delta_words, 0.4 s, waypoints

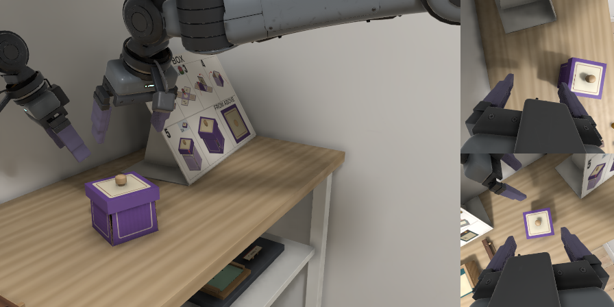R -163 201 694, -33 86 40, 78 0 62, 94. L -307 275 816, 37 88 29, 62 0 -78, 94. Base. Camera 410, 0 33 94, 100 0 0

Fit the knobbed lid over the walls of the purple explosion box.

R right 1 up 3 tipaway 0 L up 1 tipaway 0 open 1 B500500500
